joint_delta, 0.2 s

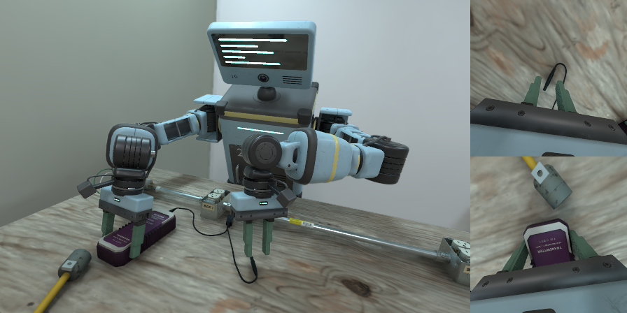R joints 107 20 -71 64 -115 92 47, 674 -164 24, 20 -3 -98, -11 -99 0, 78. L joints 116 23 -85 83 -101 95 96, 590 124 49, 14 10 -98, 59 -81 0, 30. Torso joints 402. Base. Camera 1044 216 379, -91 -31 -27, -34 94 7

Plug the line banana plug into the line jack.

R501497500492503502496490 L499503496516490492483491
